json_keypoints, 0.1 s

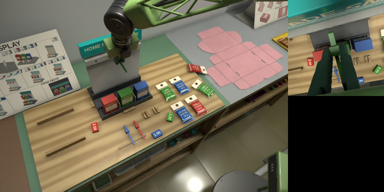R 903 -140 265, 20 -17 -97, -64 -77 0, 15. Base. Camera 646 336 806, 17 -55 -82, -93 -36 5
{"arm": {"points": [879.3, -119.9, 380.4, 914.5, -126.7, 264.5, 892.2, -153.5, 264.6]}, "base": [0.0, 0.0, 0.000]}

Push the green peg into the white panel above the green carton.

{"arm": {"points": [880.6, -121.7, 380.4, 911.1, -134.1, 264.5, 898.2, -149.7, 264.6]}}
